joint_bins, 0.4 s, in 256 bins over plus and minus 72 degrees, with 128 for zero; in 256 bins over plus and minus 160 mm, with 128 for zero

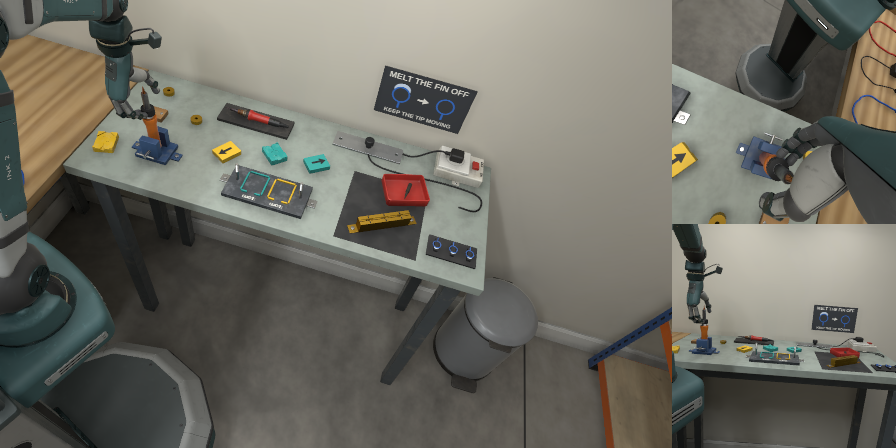R joints -31 19 98 63 -150, 503 230 159, 60 1 -80, -80 -1 -60, 47, tips 15 20 124, 24 81 125, 6 83 126. Torso joints 533. Base. Camera 23 -530 860, 55 27 -79, 59 -79 14

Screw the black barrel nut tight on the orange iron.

128 135 118 130 214 123 128 124 128 128 126 128 128 125 128 128 128 128 128
